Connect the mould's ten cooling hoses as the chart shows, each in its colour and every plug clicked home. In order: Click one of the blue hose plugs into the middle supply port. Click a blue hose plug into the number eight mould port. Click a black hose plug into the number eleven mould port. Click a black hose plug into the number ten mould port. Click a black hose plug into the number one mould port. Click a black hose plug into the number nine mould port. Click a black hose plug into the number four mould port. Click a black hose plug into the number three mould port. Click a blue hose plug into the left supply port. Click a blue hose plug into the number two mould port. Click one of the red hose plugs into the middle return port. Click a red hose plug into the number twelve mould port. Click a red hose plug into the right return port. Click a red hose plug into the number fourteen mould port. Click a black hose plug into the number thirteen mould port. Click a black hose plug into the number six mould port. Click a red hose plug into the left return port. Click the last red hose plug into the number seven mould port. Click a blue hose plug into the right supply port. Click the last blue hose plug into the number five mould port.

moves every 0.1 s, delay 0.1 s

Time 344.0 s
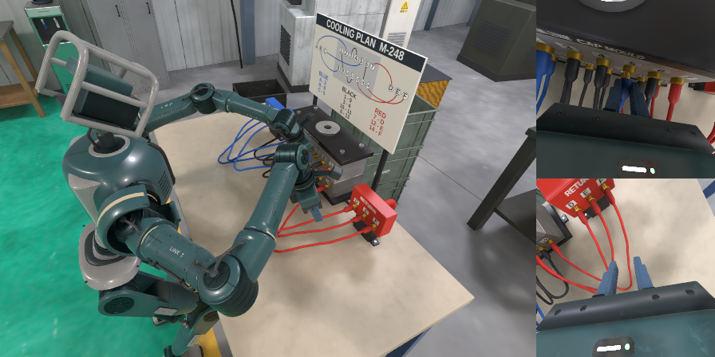C542 R531658382539592505511500401028e480626314 L536674469545586524547500412016e443625485

L506501502
L508501503
L510501504
L510501504
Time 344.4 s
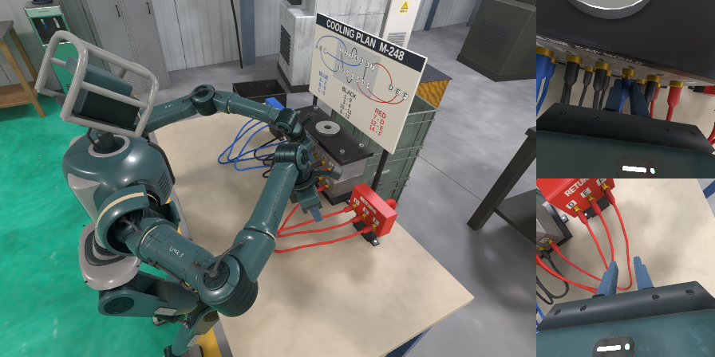C542 R531658382539592505511500401028e480626314 L537674469544587524547500412016e444627483

L511502504
L508502503500500499500
hold
hold
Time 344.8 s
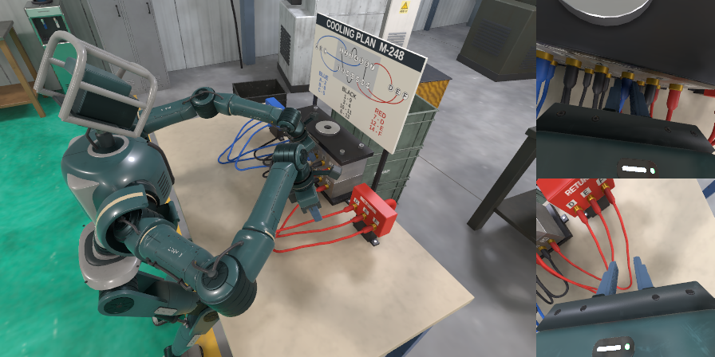C542 R530658382539592505511500401028e480626314 L538674470543587524547501412016e445628482

L503502500
L499502499
L498502498
hold
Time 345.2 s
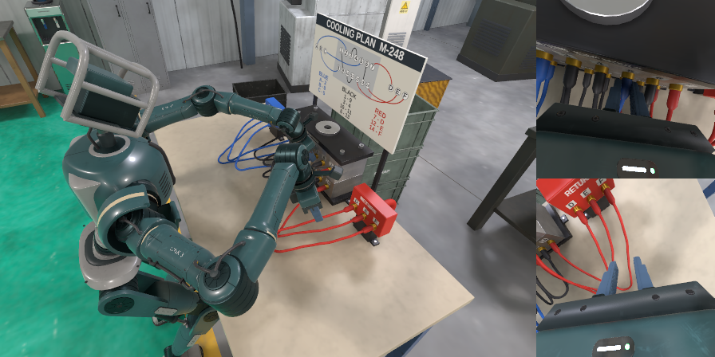C542 R531658382539592505511500401028e480626314 L538674470545586524547500412016e444627483

hold
L500500500500500500500
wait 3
L500500500500500500515
L499500500500500500512
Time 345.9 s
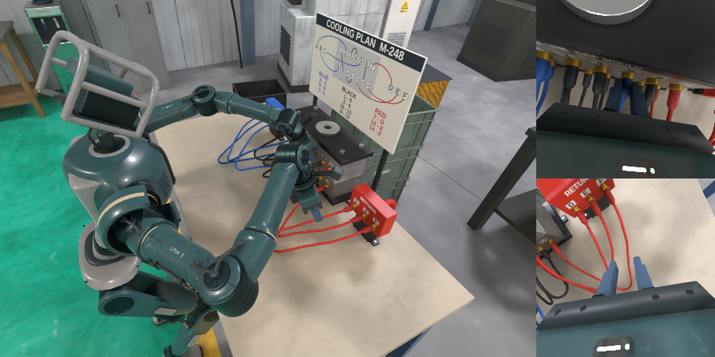C542 R531658382539592505511500401028e480626314 L538674470545586524547500412016e444627484

hold
hold
hold
L499498498
L497496496500500501500
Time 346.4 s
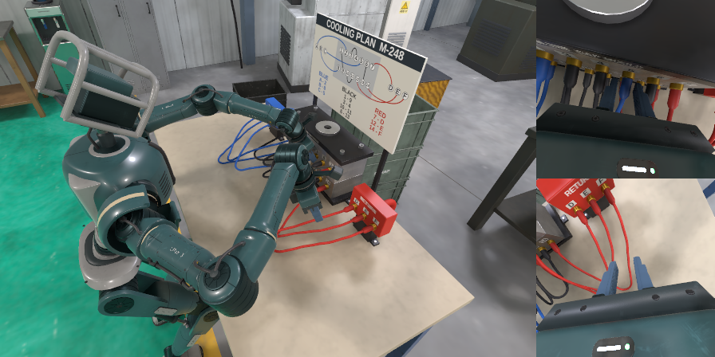C542 R531658382539592505511500401028e480626314 L538674470545586524547500412028e444626484

L493490495
L488484494
L482479492
L477477490500500500506
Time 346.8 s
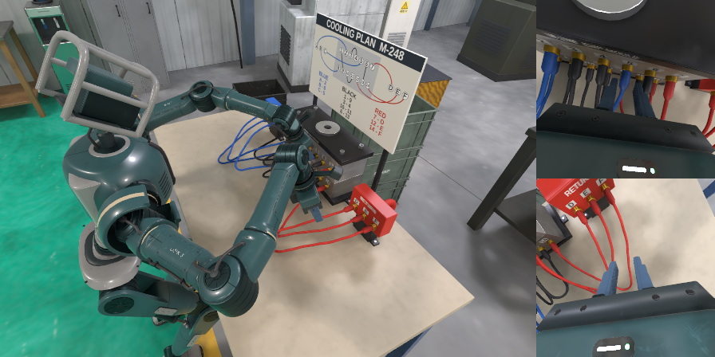C542 R531658382539592505511500401028e480626314 L533668466545586524547500412028e442621486

L470478486
L463479483500499500509
L457482480
L454485479500500501506
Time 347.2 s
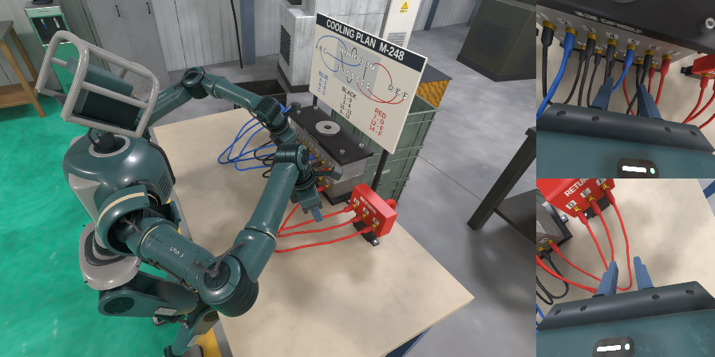C542 R531658382539592505511501401028e480626314 L518659459545586524547500412041e435612492

L457488480
L463491483
L473494487
L482497491
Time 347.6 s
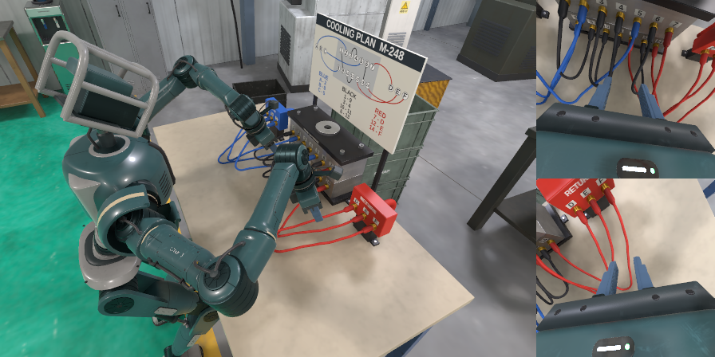C542 R531658382539592505511501401028e480626314 L503654452545586524547500411047e431606495

L491498496
L497500499500500500503
hold
hold
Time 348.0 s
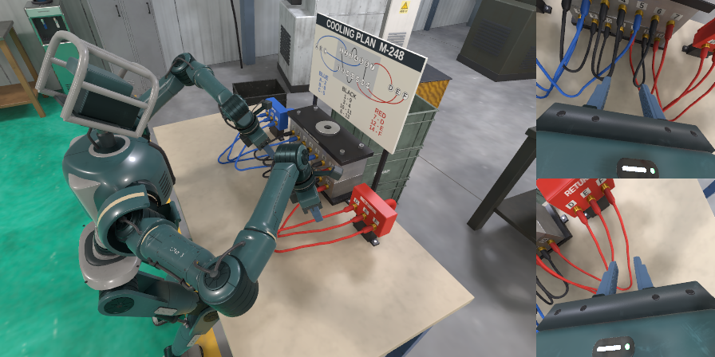C542 R531658382539592505511500401028e480626314 L499654450545586524547500412050e429604495

hold
hold
hold
L501500499
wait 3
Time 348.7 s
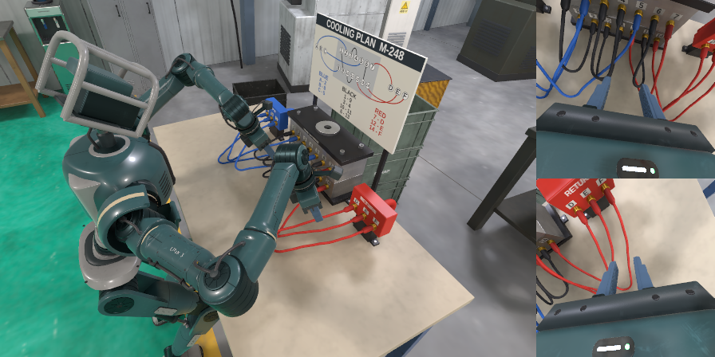C542 R531658382539592505511500401028e480626314 L500654450545586524547500412050e429605495

hold
hold
hold
hold
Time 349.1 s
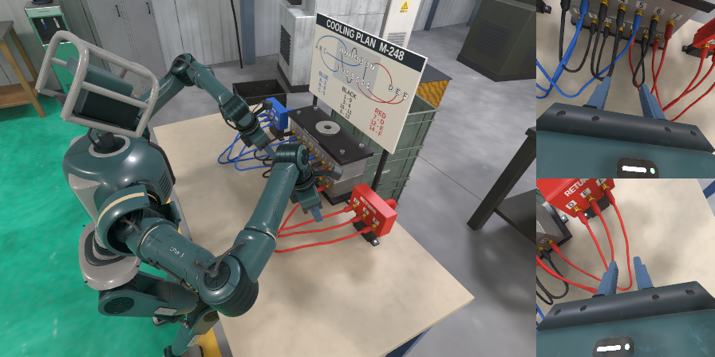C542 R531658382539592505511500401028e480626314 L500654450545586524547500412050e429605495

hold
hold
hold
hold
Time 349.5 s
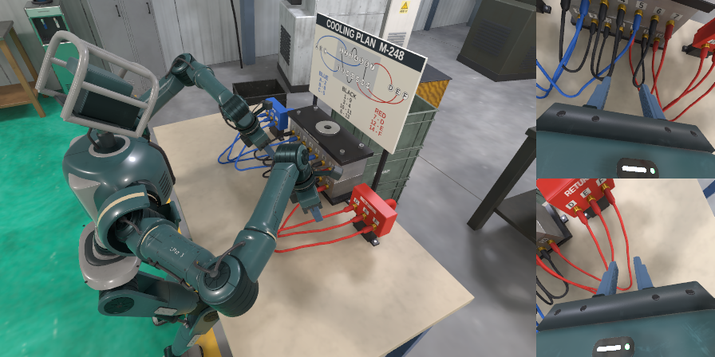C542 R531658382539592505511500401028e480626314 L500654450545586524547500412050e429605495

done
